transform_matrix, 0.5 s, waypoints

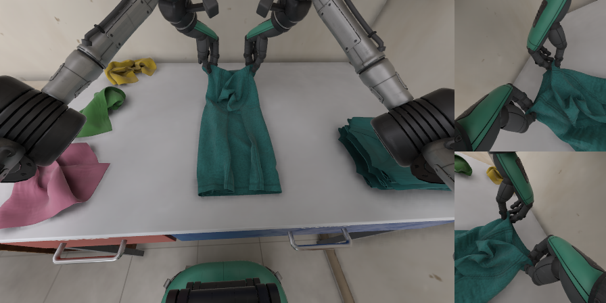R 721 -117 914, 1 0 -100, 82 57 1, 0, tips 16 42 122, 19 58 125, 4 56 125, -13 52 122, -28 53 110. L 724 24 910, 0 -1 -100, -82 58 0, 0, tips 17 -44 122, 20 -59 126, 5 -58 125, -13 -53 122, -28 -54 109. Base. Head -3 36. Camera 214 -5 1141, 60 -4 -80, -5 -100 2
right matrix: -0.568 0.823 0.010 0.721 0.823 0.568 0.001 -0.117 -0.005 0.009 -1.000 0.914; gripper: 0.000; thumb: 0.016 0.042 0.122; index: 0.019 0.058 0.125; middle: 0.004 0.056 0.125; ring: -0.013 0.052 0.122; little: -0.028 0.053 0.110
left matrix: -0.579 -0.815 -0.001 0.724 -0.815 0.579 -0.009 0.024 0.008 -0.005 -1.000 0.910; gripper: 0.000; thumb: 0.017 -0.044 0.122; index: 0.020 -0.059 0.126; middle: 0.005 -0.058 0.125; ring: -0.013 -0.053 0.122; little: -0.028 -0.054 0.109
base: 0.000 0.000 0.000
head: -0.052 0.621

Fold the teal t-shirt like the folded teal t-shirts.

right matrix: -0.568 0.823 0.005 0.703 0.823 0.568 0.002 -0.117 -0.002 0.005 -1.000 0.931; thumb: 0.019 0.065 0.111; index: 0.019 0.040 0.118; middle: 0.004 0.049 0.121
left matrix: -0.579 -0.815 -0.007 0.707 -0.815 0.580 -0.009 0.025 0.011 0.000 -1.000 0.928; thumb: 0.019 -0.066 0.111; index: 0.020 -0.042 0.118; middle: 0.004 -0.050 0.122; little: -0.028 -0.055 0.109
